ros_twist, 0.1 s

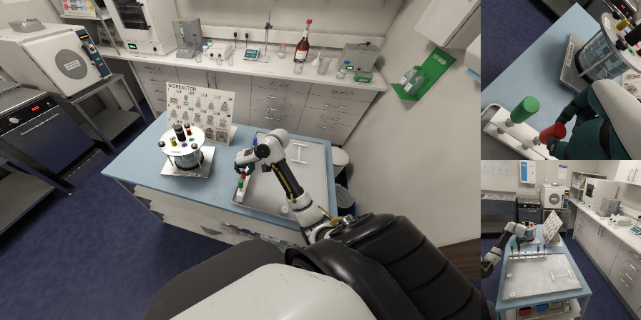R 415 -219 126, 0 1 -100, 62 78 0, 5, tips 16 34 124, 15 65 125, 7 43 68, -10 40 59, -21 40 54. Base. Head -25 50. Camera 61 -37 688, 58 -27 -77, -42 -91 0

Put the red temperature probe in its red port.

twist: {linear: {x: -0.004, y: 0.002, z: 0.031}, angular: {x: 0.00, y: 0.00, z: 0.00}}
gripper: {position: 0.000}
thumb: {thumb_x: 0.000, thumb_y: 0.000, thumb_z: 0.000}
index: {index_x: 0.000, index_y: 0.000, index_z: 0.000}
middle: {middle_x: 0.000, middle_y: 0.000, middle_z: -0.010}
ring: {ring_x: 0.001, ring_y: 0.010, ring_z: -0.017}
little: {little_x: 0.001, little_y: -0.003, little_z: -0.015}
cmd_vel: {linear: {x: 0.000, y: 0.000}, angular: {z: 0.00}}
head: {pan: 0.00, tilt: 0.00}
